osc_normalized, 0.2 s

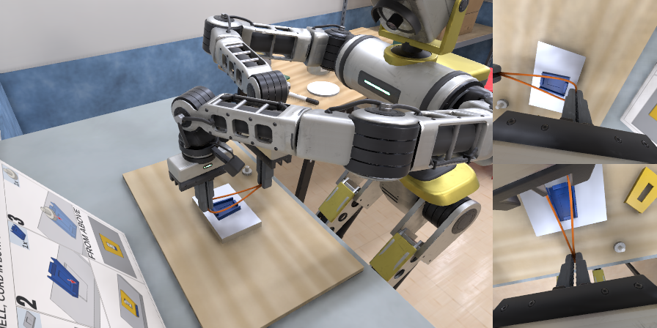R 368 -13 65, 0 0 -100, 8 -100 0, 6. L 506 -2 65, 0 1 -100, 99 16 0, 2. Base. Camera 667 510 555, -35 -72 -60, -90 44 -1

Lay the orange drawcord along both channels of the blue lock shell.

[0.003, -0.018, -0.038, 0.000, 0.000, 0.000, 0.87, 0.003, -0.030, -0.035, -0.012, -0.007, -0.008, 1.00, 0.000, 0.000, 0.000]
